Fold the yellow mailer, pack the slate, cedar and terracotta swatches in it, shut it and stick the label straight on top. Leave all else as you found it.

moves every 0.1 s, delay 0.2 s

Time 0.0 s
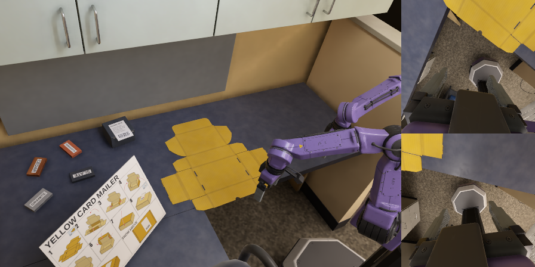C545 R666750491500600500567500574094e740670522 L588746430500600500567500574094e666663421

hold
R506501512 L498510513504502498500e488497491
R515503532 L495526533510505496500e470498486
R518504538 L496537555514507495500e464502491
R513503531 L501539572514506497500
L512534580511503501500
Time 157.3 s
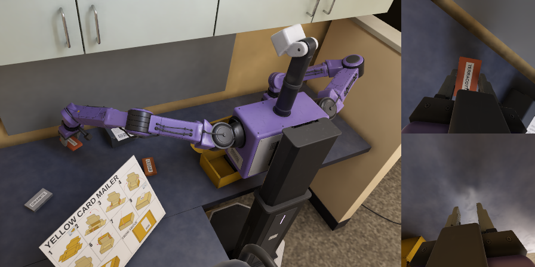C545 R621782581500600500591500542040e697692569 L385781511473594521563500578051e469702463

L562447527500493500500
L566451528500493500500
L569457529500493499500e540433515
L572463531500493499500
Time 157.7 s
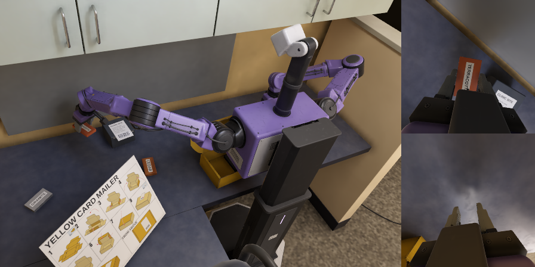C545 R621782581500600500591500542040e697692569 L399767518472594520559500581051e475685457

L575470533
L577476535499496499500
L578482537
L579487538e541467525
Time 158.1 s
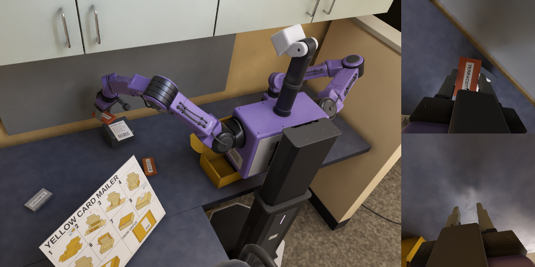C545 R621782581501600500591499542040e697692569 L420755526471594519553500585051e487665461

L580492539500500499500e540473525
L580494540500501499500e539477525
L581497540500502499500e539481527
L570498535500503499500e534485524
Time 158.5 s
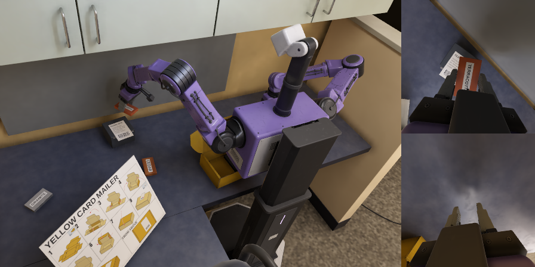C545 R621782581500600500591500542040e697692569 L443750537470594517551500586051e500654469

L549500523e523491516
Le512496508
hold
L503501501500500500500
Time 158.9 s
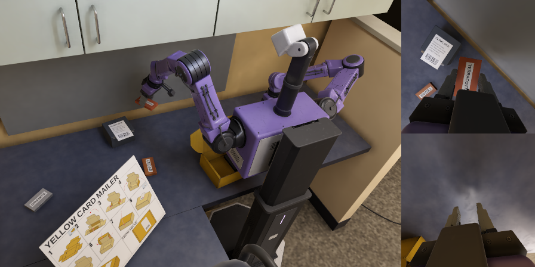C545 R622782581500600500591500542040e697692569 L466749548471594518553500585051e511649476

hold
hold
hold
B497500500
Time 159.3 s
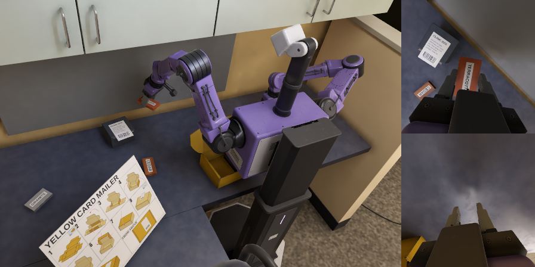C545 R621782581500600500591500542040e697692569 L467749549472594518553500585051e513648477

B488500500
B475500500
B461500499
B449500498
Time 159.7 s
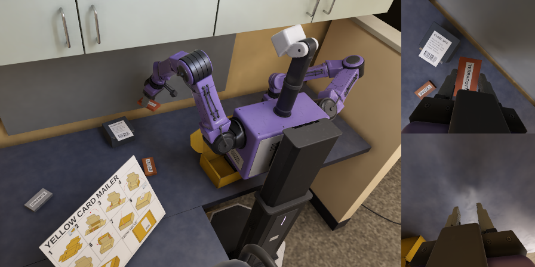C545 R622782580500600500591500542040e697692568 L467750547471594518553500585051e513648475

B440500499
B435500499
B434500500
B437500500
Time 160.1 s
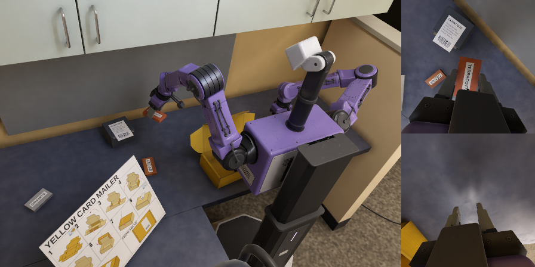C545 R631782559500600500591500542040e705692551 L477749526471594518553500585051e521648458

B443500500
L500500501 B453500500
B465500500
B479500501
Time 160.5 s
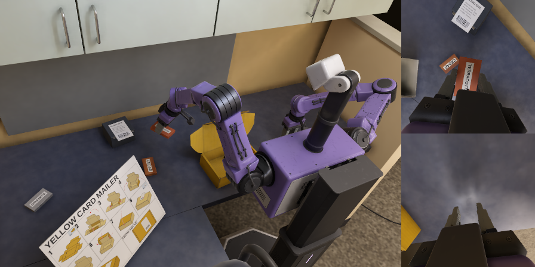C545 R642782536500600500591500542040e716692528 L488749503471594518553500585051e532648435

B489500503
L499501503 B486500511
B472500523
L501498496 B455499534
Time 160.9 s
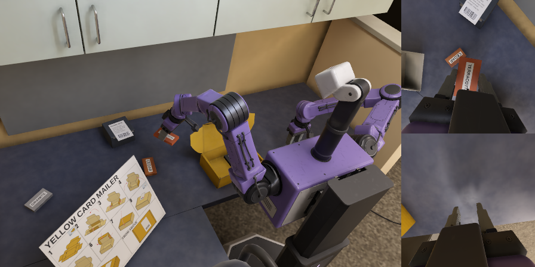C545 R645782529500600500591500542040e720692518 L491749496471594518553500585051e536648425

R501496494 B445498540
L502496493 B442498542
B446498538
B456499531
